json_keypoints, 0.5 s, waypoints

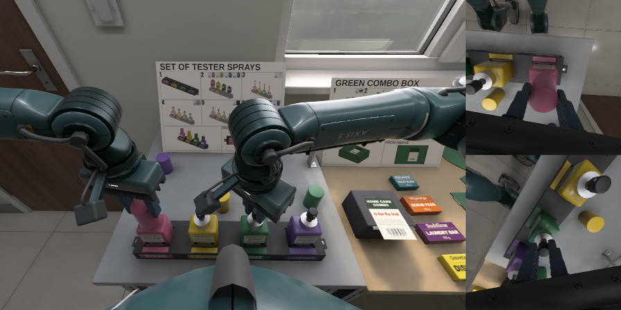R 313 -44 154, 8 -7 -99, 68 73 0, 17. L 320 173 157, 0 0 -100, 18 98 0, 40. Base. Head 0 45. Camera 111 0 508, 71 0 -70, 0 -100 0
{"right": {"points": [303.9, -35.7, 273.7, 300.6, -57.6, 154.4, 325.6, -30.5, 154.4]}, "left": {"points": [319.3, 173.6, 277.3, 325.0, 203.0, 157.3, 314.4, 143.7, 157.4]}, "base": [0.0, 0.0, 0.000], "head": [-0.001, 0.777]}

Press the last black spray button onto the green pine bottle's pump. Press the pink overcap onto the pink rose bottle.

{"right": {"points": [304.6, -35.8, 273.6, 302.8, -55.0, 154.2, 323.5, -33.2, 154.2]}, "left": {"points": [320.2, 174.1, 263.7, 324.6, 200.7, 143.4, 314.8, 145.6, 143.9]}, "base": [-0.5, 0.0, 0.000]}
